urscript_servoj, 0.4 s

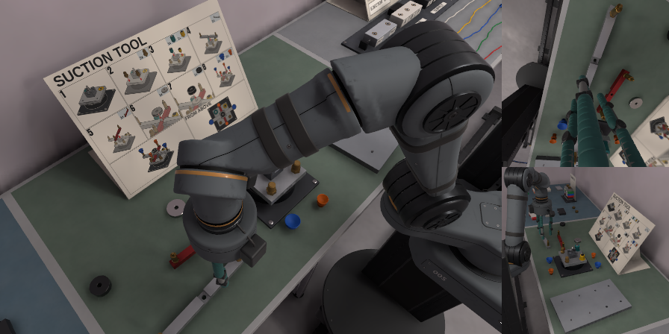R joints 61 -30 18 100 -20 73 -115, 432 -311 78, -1 1 -100, 90 -44 -1, 52. Torso joints 674. Camera 550 -136 675, -41 -41 -82, -71 70 0
servoj([1.0600, -0.5252, 0.3193, 1.7477, -0.3542, 1.2768, -2.0108])
rq_move(151)
set_torso([0.674])

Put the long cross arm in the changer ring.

servoj([1.0617, -0.5306, 0.3315, 1.7812, -0.3351, 1.2128, -1.9848])
